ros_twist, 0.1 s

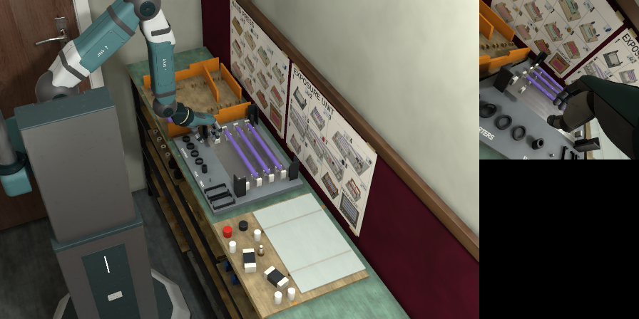R 73 -434 959, 0 -12 -99, 0 -99 12, 23, tips 15 28 124, 22 66 125, 5 66 125. Base. Camera -1307 60 2225, 67 -30 -68, -41 -91 0

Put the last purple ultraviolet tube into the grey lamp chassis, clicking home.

twist: {linear: {x: 0.000, y: 0.000, z: 0.000}, angular: {x: 0.00, y: 0.00, z: 0.00}}
gripper: {position: 0.023}
thumb: {thumb_x: 0.000, thumb_y: 0.000, thumb_z: 0.000}
index: {index_x: 0.000, index_y: 0.000, index_z: 0.000}
middle: {middle_x: 0.000, middle_y: 0.000, middle_z: 0.000}
cmd_vel: {linear: {x: 0.210, y: 0.000}, angular: {z: 0.01}}
